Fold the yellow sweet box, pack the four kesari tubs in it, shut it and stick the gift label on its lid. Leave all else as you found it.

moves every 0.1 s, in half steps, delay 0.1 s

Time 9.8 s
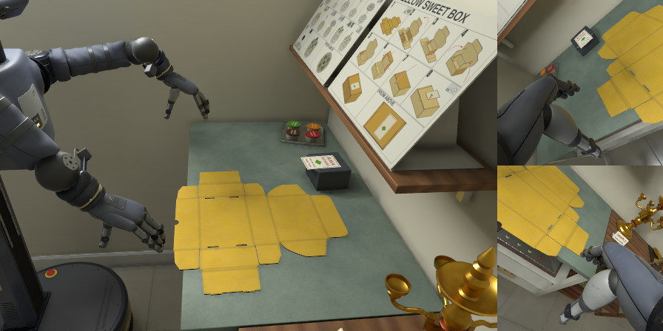C532 R438647399500600500599500514096t515488623i521606624m504606625r487607622l472604602e363539393 L451627519500600500401500486096t515512623i521394624m504394625r487393622l472396602e399599589

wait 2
R500502500e500502484 L500502500e500496502
Re501502470 Le500492502
Re500502460 Le500488504
Re501504456 Le500486504
Re501504454 Le498484504
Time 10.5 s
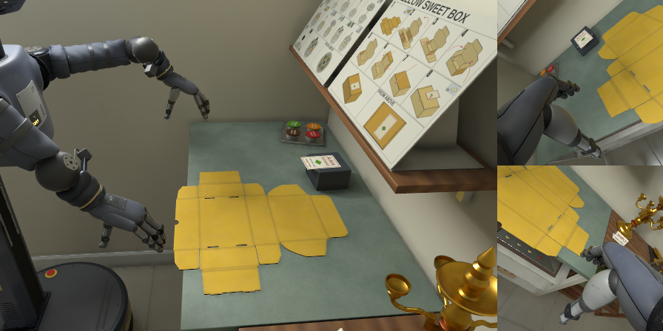C532 R438647399500600500599500514096t515488623i521606624m504606625r487607622l472604602e363539386 L451627519500600500401500486096t515512623i521394624m504394625r487393622l472396602e399597590

Re503506456 Le498482504
R500500502e502506462 L500500500e498484504
Re501506472 Le498488502
R500498500e500502482 L498498500e500490502
Re499500490
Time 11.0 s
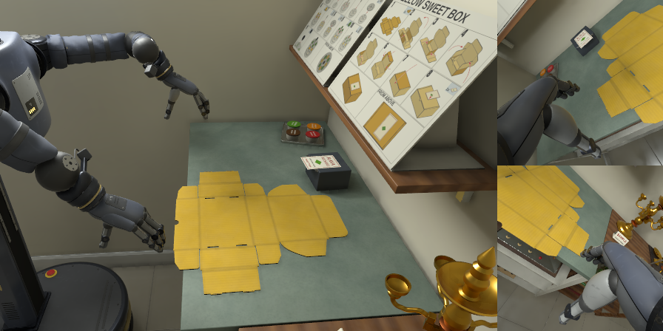C532 R438648400500600500599500514096t515488623i521606624m504606625r487607622l472604602e364540377 L451627519500600500401500486096t515512623i521394624m504394625r487393622l472396602e399593591

hold
hold
hold
B500500497
B500500491
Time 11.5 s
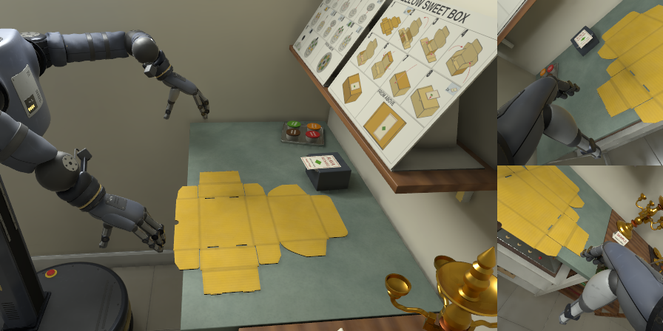C532 R438647399500600500599500514096t515488623i521606624m504606625r487607622l472604602e363540376 L451627518500600500401500486096t515512623i521394624m504394625r487393622l472396602e399592590

B500500481
B500500471
R498500496 B500500462
L500500496 B500500455
R498500498 B500500447
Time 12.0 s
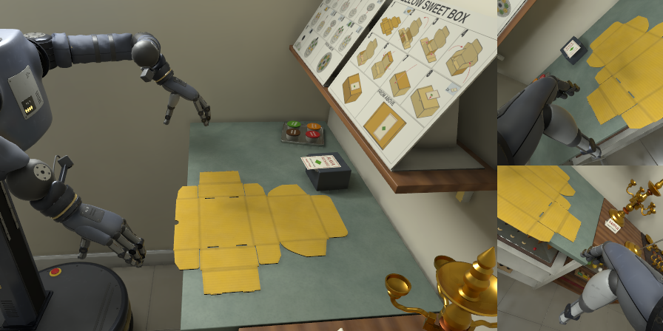C532 R426647386500600500600500502096t515488623i521606624m504606625r487607622l472604602e350540372 L453627503500600500400500498096t515512623i521394624m504394625r487393622l472396602e410592580

R498500500 B500500440
B500500434
B500500430
R498500500 L498498498 B500500426
B500500422
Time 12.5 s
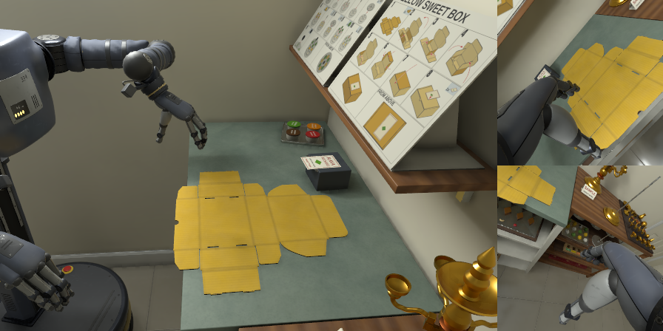C532 R396647362500600500597500477096t515488623i521606624m504606625r487607622l472604602e318540367 L452627468500600500403500523096t515512623i521394624m504394625r487393622l472396602e429592554

R498498500 B500500420
B500500419
B500500419
B500500420
B500500423
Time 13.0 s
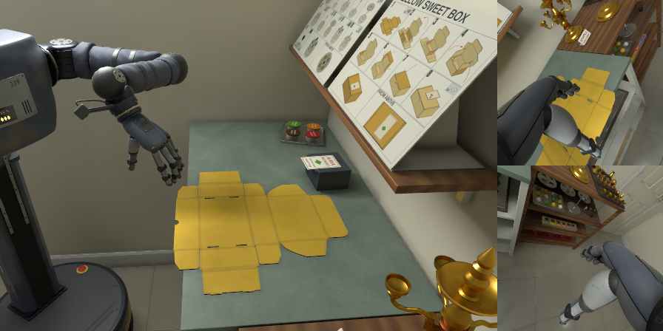C532 R353647344500600500586500449096t515488623i521606624m504606625r487607622l472604602e281540373 L438627428500600500414500551096t515512623i521394624m504394625r487393622l472396602e443592517

B500500426
B500500430
B500500436
L502500502 B500500443
R502500502 B500500450
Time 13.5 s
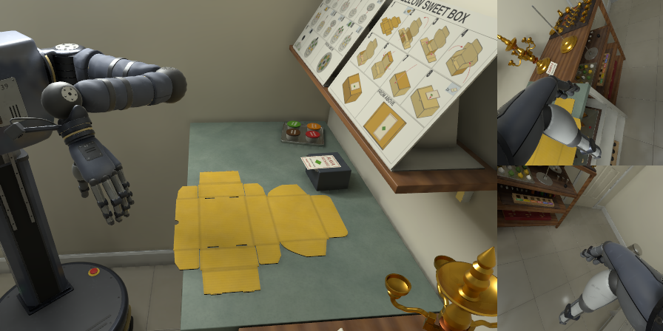C532 R314647340500600500570500429096t515488623i521606624m504606625r487607622l472604602e252540386 L418627400500600500430500571096t515512623i521394624m504394625r487393622l472396602e445592485

B500500458
B500500466
R502498500 L502500502 B500500475
B500500484
R504500500 L504500502 B501500493
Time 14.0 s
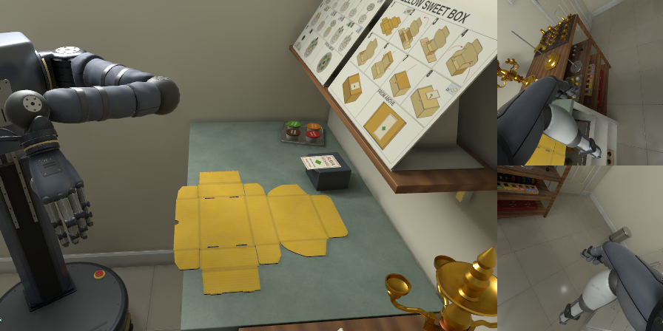C532 R297647341500600500561500421096t515488623i521606624m504606625r487607622l472604602e240540395 L407627389500600500439500579096t515512623i521394624m504394625r487393622l472396602e444592470

R504500500 B508500499
B523500501
B538500501
B547500500
B546500500
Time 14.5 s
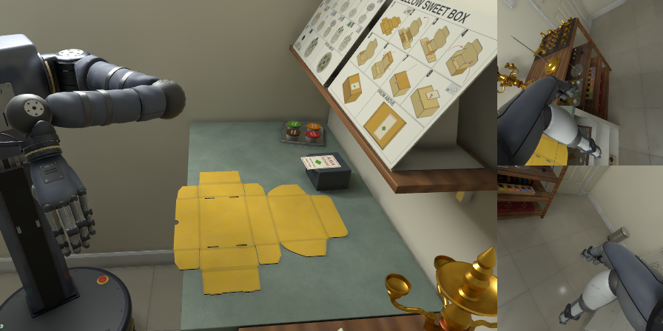C532 R306647330500600500561500421096t515488623i521606624m504606625r487607622l472604602e249541383 L416627378500600500439500579096t515512623i521394624m504394625r487393622l472396602e453592458

B538500500
B523500500
B507500502
B499500508
B498500517
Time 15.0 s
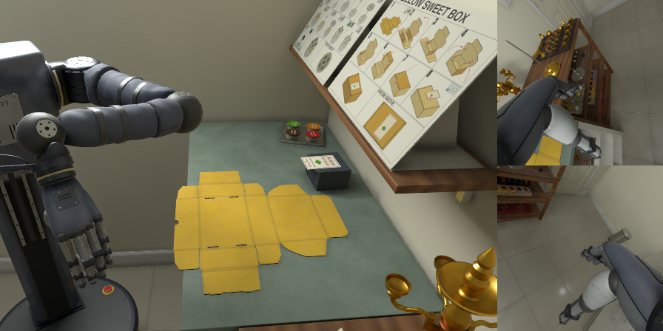C532 R313647321500600500562500421096t515488623i521606624m504606625r487607622l472604602e256540374 L423627370500600500438500579096t515512623i521394624m504394625r487393622l472396602e459592451

B500500527
R509504495 L509506495 B500500536
B501500545
R502498502 B500500552
R500496504 L497496508 B500500559
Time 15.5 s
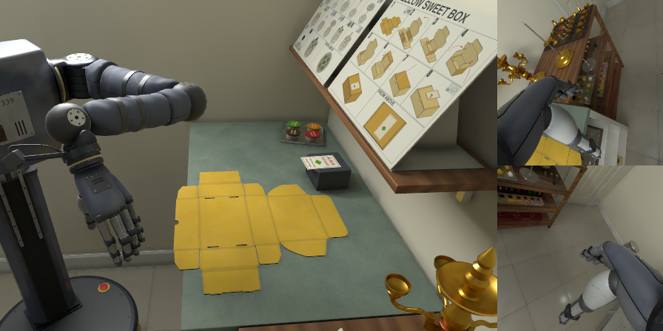C532 R336648320500600500572500431096t515488623i521606624m504606625r487607622l472604602e271541364 L437627383500600500428500569096t515512623i521394624m504394625r487393622l472396602e461592469

B500500565
L502500500 B500500570
B500500574
L502500500 B500500577
R500498502 B500500580
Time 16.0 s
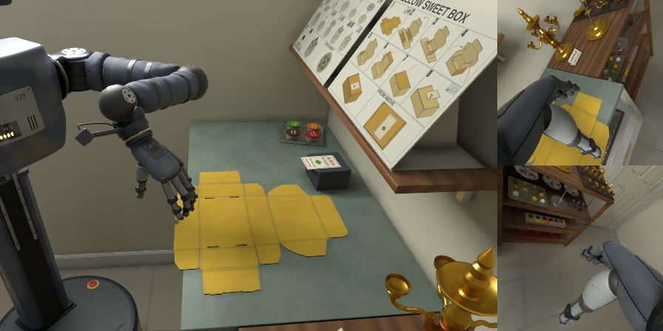C532 R376648326500600500588500453096t515488623i521606624m504606625r487607622l472604602e302541351 L457627415500600500412500547096t515512623i521394624m504394625r487393622l472396602e457592504

B500500581
R500498502 B500500581
B500500579
B500500577
B500500574
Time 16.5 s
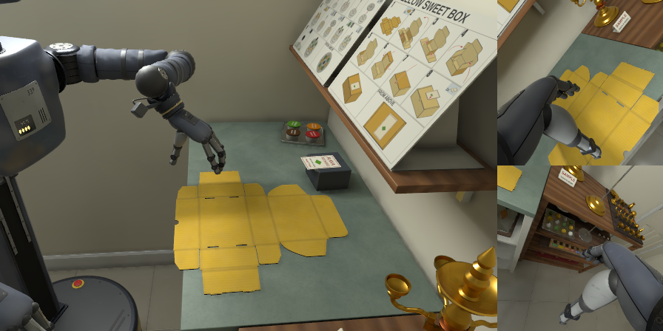C532 R418647346500600500598500481096t515488623i521606624m504606625r487607622l472604602e340540348 L468627455500600500402500519096t515512623i521394624m504394625r487393622l472396602e442592540

B500500570
B500500564
B500500557
R498500498 B500500549
B500500541
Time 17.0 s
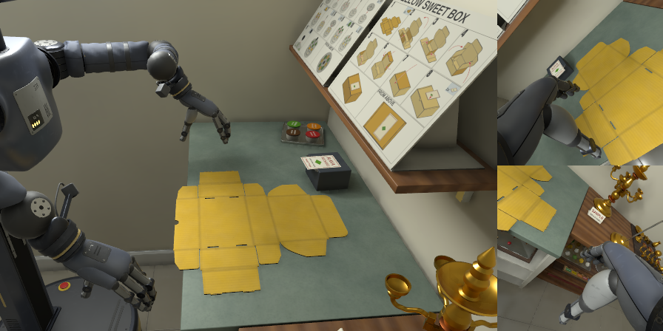C532 R444647369500600500600500504096t515488623i521606624m504606625r487607622l472604602e368540353 L468627487500600500400500495096t515512623i521394624m504394625r487393622l472396602e423592563

L498500498 B500500533
B500500525
R498500498 B500500516
L500500496
R498500498
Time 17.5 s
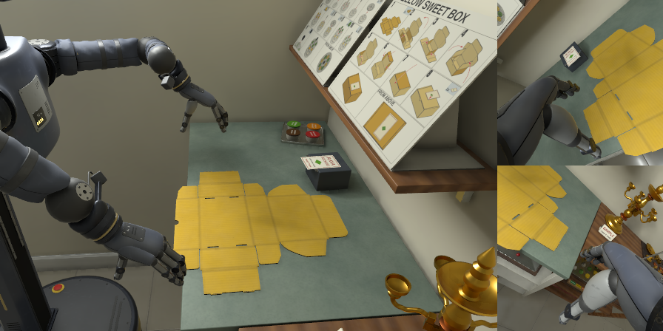C532 R452647378500600500599500513096t515488623i521606624m504606625r487607622l472604602e378540356 L467627497500600500401500487096t515512623i521394624m504394625r487393622l472396602e415593570

hold
hold
hold
hold
hold
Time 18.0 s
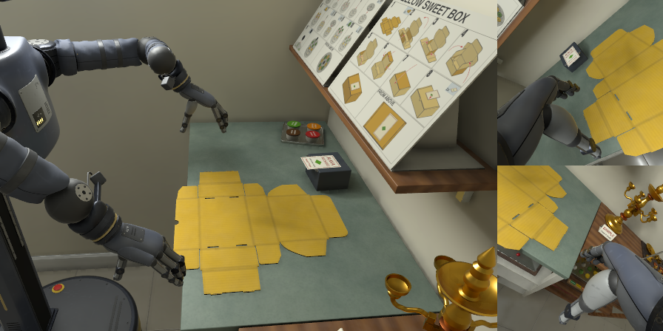C532 R452647378500600500599500513096t515488623i521606624m504606625r487607622l472604602e377540356 L467627497500600500401500487096t515512623i521394624m504394625r487393622l472396602e416593570

R502500498500500498500
R509498495498500496500
R515496492497498494500
R521496488495498491500e490524479
R528496485493500489500e487536470
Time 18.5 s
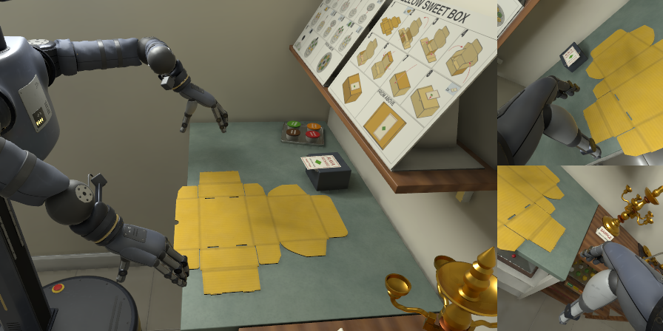C532 R455647376505600498599496513096t515488623i521606624m504606625r487607622l472604602e376544353 L467627497500600500401500487096t515512623i521394624m504394625r487393622l472396602e416592570

R532494483493500487500e486544466
R536494480492500485500e484552464
R541494476490500485500e484562462
R543492475490502485500e484572462
R545492473488502485500e486580464
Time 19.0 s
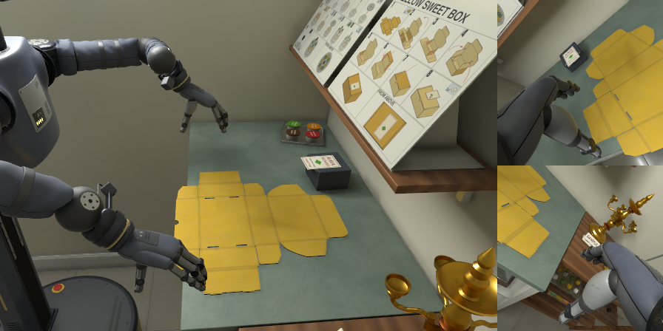C532 R466645370518598489598484514096t515488623i521606624m504606625r487607622l472604602e372559343 L467627497500600500401500487096t515512623i521394624m504394625r487393622l472396602e416592570

R545494473488504485500e490592467
R547496473487506487500e495596471
R547498475489506489500e500604478
R543502477489508491500e506606487
R542506483491508495500
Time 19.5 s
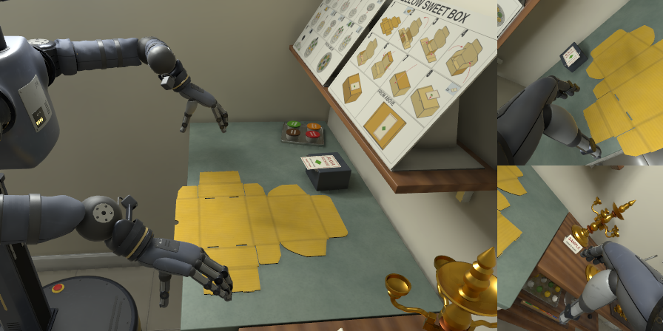C532 R479644362527594478596475511096t515488623i521606624m504606625r487607622l472604602e371585337 L467627497500600500401500487096t515512623i521394624m504394625r487393622l472396602e416593570

R540510488492508499500
R537516496494506501500
R536520506493504505500e535604526
R532522516495504509500e542602537
R529524525501502512500e547596546
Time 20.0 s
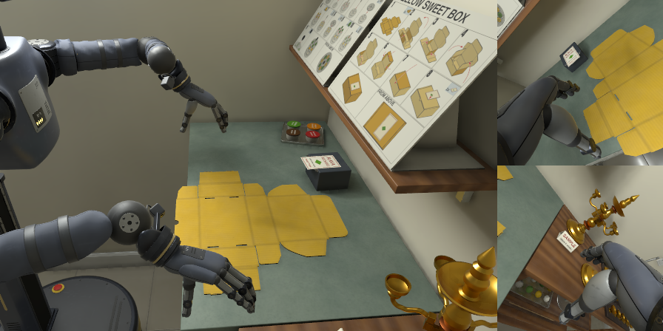C532 R489649362522593471597479507096t515488623i521606624m504606625r487607622l472604602e380615342 L467627497500600500401500487096t515512623i521394624m504394625r487393622l472396602e416592570

R528526535505500513500e550588554
R527528545506498515500e553580562
R526526553510498517500e557568567
R523526563512496517500e557558571
R522522571512492517500e554548572
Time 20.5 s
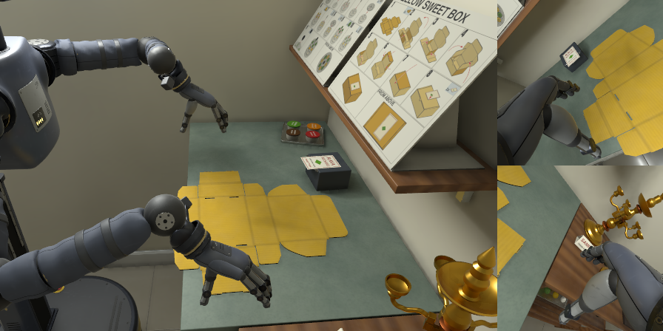C532 R495656375508598480599493508096t515488623i521606624m504606625r487607622l472604602e395635359 L467627497500600500401500487096t515512623i521394624m504394625r487393622l472396602e416593570

R518518576512490517500e552538574
R513512578512488517500e548530572
R509508578512488515500e543522567
R508506573511486513500e539516563
R504502569509486513500e534512558
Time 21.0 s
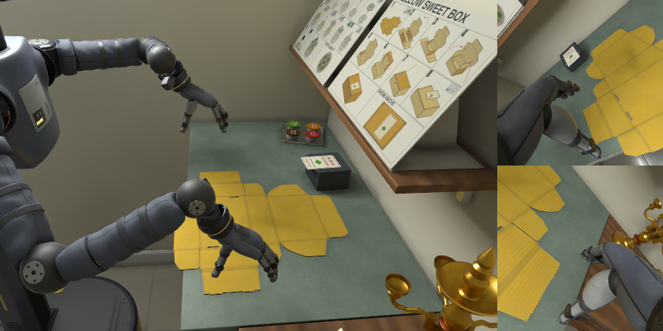C532 R499660396495599491598507519096t515488623i521606624m504606625r487607622l472604602e408643378 L467627497500600500401500487096t515512623i521394624m504394625r487393622l472396602e416592570

R503500561507488511500e529506549
R502498553507490509500e524504541
R499498542505490507500e517502532
R499498528504492504500e511502523
R498496514502496502500
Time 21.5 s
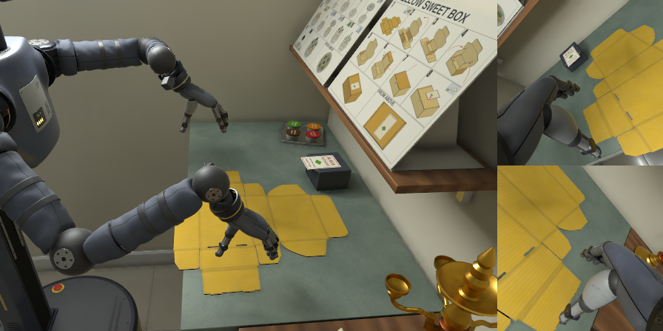C532 R499660409487599495595514530096t515488623i521606624m504606625r487607622l472604602e414644389 L467627497500600500401500487096t515512623i521394624m504394625r487393622l472396602e416592570

R499498506
hold
hold
R500508500 L507518507500502502500
R500516500 L517538514500504504500
R500518500 L526556521500506504500
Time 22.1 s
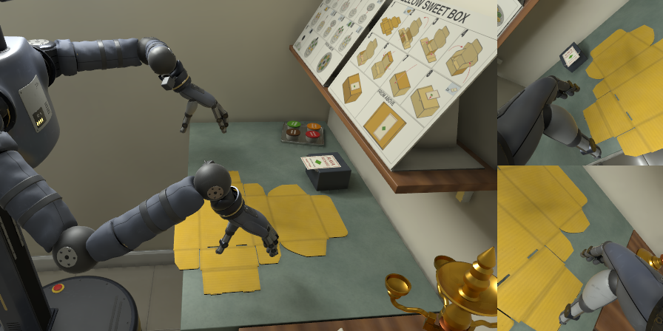C532 R499661410487599496594514530096t515488623i521606624m504606625r487607622l472604602e414645389 L468630498499600500401499488096t515512623i521394624m504394625r487393622l472396602e415595570

R500518500 L531570526499508506500
R498522500 L537584530499508508500
R498524500 L543596533499510508500e489538509
R500526500 L543602533499510508500e492536503
R500530500 L541602533499510508500
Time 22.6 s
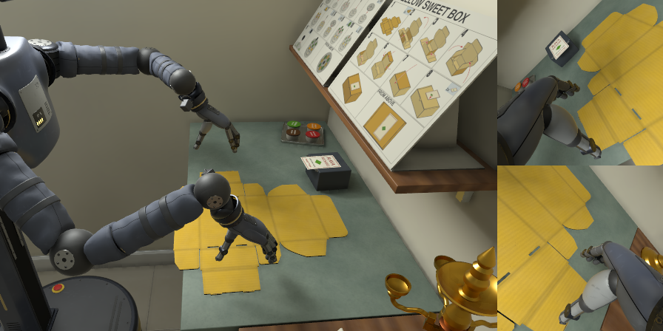C532 R499666410487599496594514530096t515488623i521606624m504606625r487607622l472604602e411647389 L477651505492600500400492497096t515512623i521394624m504394625r487393622l472396602e412605573

R500532500 L537602528499510508500
R500532500 L532596524499510506500
R500530500 L519572514
R498528500 L506542505500502500500
R498522500 L500522500
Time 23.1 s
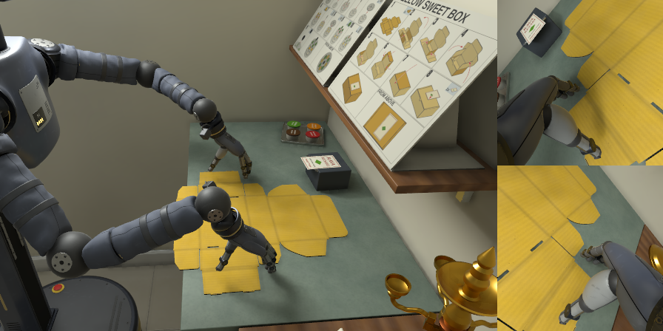C532 R499675410487599496594514530096t515488623i521606624m504606625r487607622l472604602e409649390 L485675511486599500401486504096t515512623i521394624m504394625r487393622l472396602e411615570

R500516500 L498516498
R500514500 L498514500
hold
hold
L500512500
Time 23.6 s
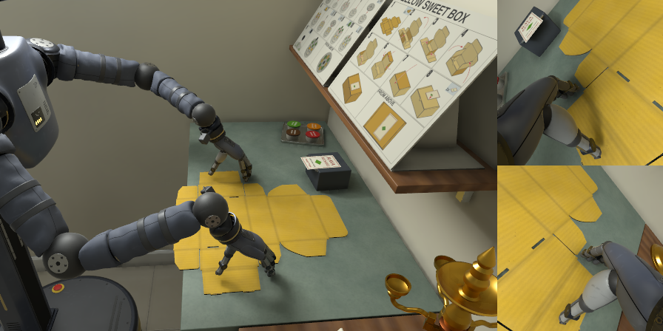C532 R499677410489599496595512530096t515488623i521606624m504606625r487607622l472604602e408650390 L485676511488599500401488504096t515512623i521394624m504394625r487393622l472396602e411615570

R500510500
R498506502 L498506498m501499501
R494502503m500500501 L494502495
R485502504 L487502492
R477502504m501499501 L477502491e497494508
R470502501 L470502495m502502501
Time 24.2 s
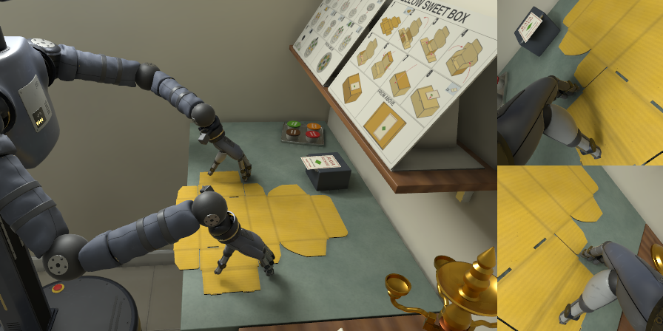C532 R497676411488599496595512530096t515488623i521606624m503609625r487607622l472604602e406651389 L484676510488599501401488504096t515512623i521394624m503390625r487393622l472396602e411615571

R468502502m501497501 L468502500m501504502
R465502506m501497501 L467504506m501504501
R463504510m501496501 L464504512m500505501
R462504518 L460504518m500506501
R461504524500500504500 L459504524m499506501
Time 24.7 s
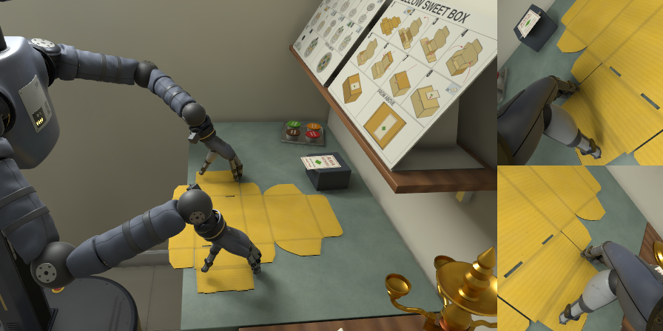C532 R488676412488599496595512530096t515488623i521606624m504608625r487607622l472604602e400655387 L475676512488599500401488504096t515512623i521394624m505391625r487393622l472396602e406615577

R462504532m501496501 L462504532m499506501
R464504538 L466504538
R467504543m501496500 L469504543
R471504545 L473504545m499504501e470488535
R477504542 L477504542
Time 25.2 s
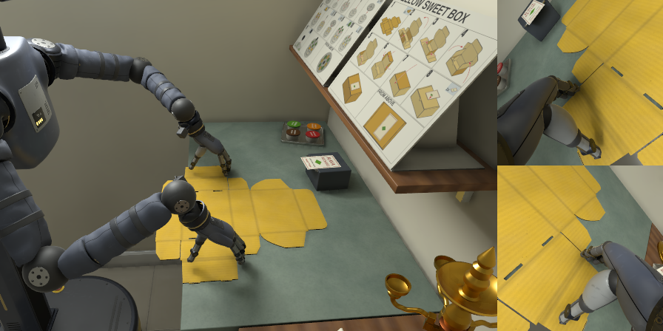C532 R479676422488599496595513530096t515488623i521606624m504605625r487607622l472604602e395659390 L466676521488599500401488505096t515512623i521394624m505395626r487393622l472396602e398614587

R482502536 L482504534500500504500m498502500
R489502523 L490502521
R497500508500500502500m501500500 L497502510
R510498499 L507498507
R518494498t500504501i500496501m500495500r500496500l500497502 L517492512500496504500t500496501i500504501m499505500r500504500l500503502
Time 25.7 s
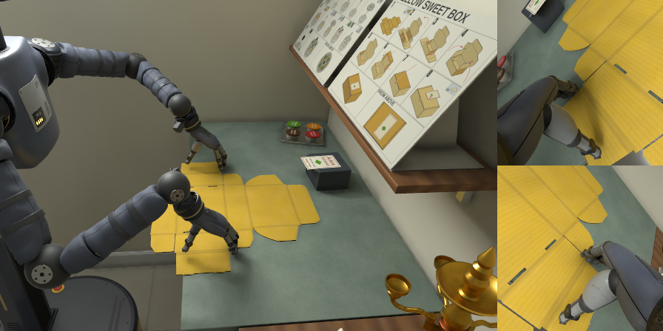C532 R476676427487599496595514529096t515488623i521606624m505604625r487607622l472604602e396659392 L464676527487599500401487505096t515512623i521394624m504396625r487393622l472396602e395613590

R508486505498492496500t500511501i500488501m499488500r500488500l500491505 L523480509487484509500t500488501i500512501m500512500r500512500l500509505
R488480515497482490500t500512501i500487501m499488500r500488500 L526472505472472515500t500487501i500513501m501511500r500512500
R469480527494472483500t500513500i500489500m500488500r500488500l501491504 L528470503464464518500t500487500i500511500m501512500r500512500l501509504
R457486540492464479500t500512500i500489500m500488500r500488500l501490503 L534472504462462520500t500488500i500511500m500512500r500512500l501510503
R448492551491458475500t500504500i500499500m500499500r500493500l501493502 L540478504462460520500t500489500i500511500m500510500r500512500l500510502
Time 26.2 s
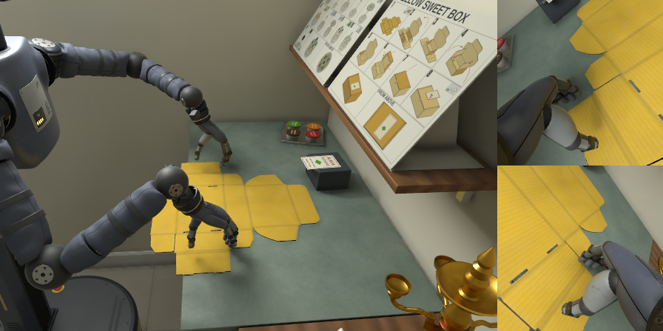C532 R474672431497600491590506544071t515503624i521590626m504589625r488591622l472593608e393660389 L470670528478594476404474488071t515496624i521410626m504411626r488409622l472407608e396612589

R443496556491454473500t501516500i500492500m500496500r500493500l500493501 L542484505461460522500t500490500i500504500m500502500r500507500l500507501
R443498560489450473500t500505500i500496500m500497500 L544486505461460522500t500498500i500502500m500502500r500502500
R443502560489450473500e462508484 L544488507462460520500t500494500i500504500m500503500r500502500l500502500
R443504560491452473500t500505499i500497499m500497499 L544490507462460520500t501482498i500512499m500508499
R445504562491452471500t500498500i500499500m500499500 L544492507462460520500t500497500i500502500m500502500e514510481
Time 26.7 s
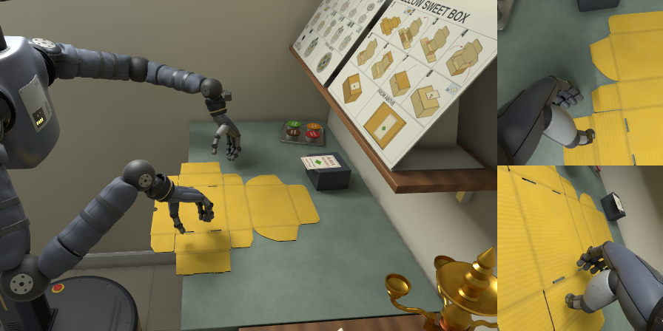C532 R460671447528595487561493579054t515513624i521582626m504582625r488582622l473584609e382662384 L482665527477573435421447469050t515484624i521420626m504420626r488418622l472417609e400616584

R447506562489450471500 L545494507462460520500t500506500i500497500m500498500e514510479
R447506562489450473500 L545498507462460520500e515514477
R449506561491454475500 L544502507462460520500
R453508557493456475500 L543504509462460520500
R460506548494462479500 L542506507464460520500
